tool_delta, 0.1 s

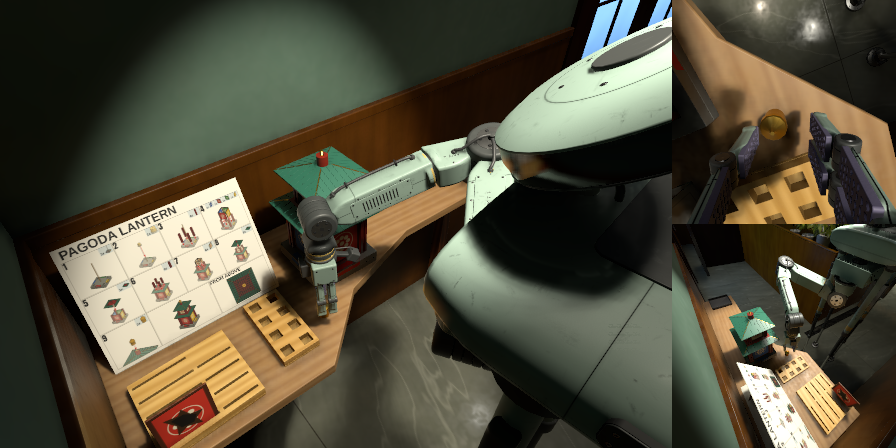R -56 818 678, 1 100 0, 24 0 -97, 46. Base. Camera 889, -2 66 75, 100 4 0

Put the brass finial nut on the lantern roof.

R498498507 B500500500
